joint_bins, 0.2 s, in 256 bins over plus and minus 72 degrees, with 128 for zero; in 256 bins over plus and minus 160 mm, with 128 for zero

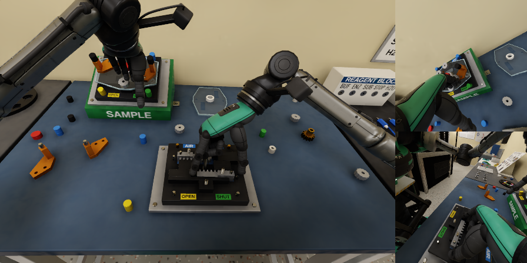R joints 53 55 -35 113 110 -89 -22, 384 -143 59, -42 10 -90, 20 98 1, 58, tips 14 -2 125, 14 98 126, 6 44 67, -10 42 59, -22 40 54. L joints 85 12 -55 89 36 -101 54, 596 -10 133, 0 0 -100, -100 0 0, 96, tips 15 12 123, 21 -106 124, 4 -106 125, -13 -107 122, -28 -104 102. Torso joints 181. Base. Head -16 32. Camera 175 -24 380, 69 -23 -69, -26 -96 6

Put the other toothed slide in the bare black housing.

132 127 129 128 130 125 131 156 129 127 128 129 127 128 128 129 131 128 128 131 128 127 130 128 128 128 128 128 128 128 255 128 128 128 128 128 128 128 128 128 128 128 128 128 128 128 128 128 128 128 128 128
